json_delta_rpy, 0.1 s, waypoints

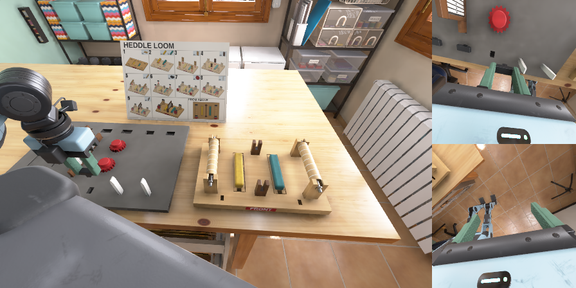R 325 -378 271, 0 0 -100, 0 -100 0, 110. L 264 439 111, 0 1 -100, 36 -93 0, 35. Base. Head 24 45. Camera 143 33 475, 65 29 -71, 40 -91 0

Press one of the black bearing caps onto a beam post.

{"right": {"position": {"x": 0.9, "y": 0.7, "z": -0.7}, "rotation": {"roll": 0.0, "pitch": 0.1, "yaw": 0.0}}, "left": {"position": {"x": 45.6, "y": -78.3, "z": 10.0}, "rotation": {"roll": -0.1, "pitch": -0.4, "yaw": -0.5}, "grip": 0.00}, "base": {"forward": 0.1, "left": 0.2, "turn_left": 0.0}, "head": {"pan": -0.2, "tilt": 0.0}}
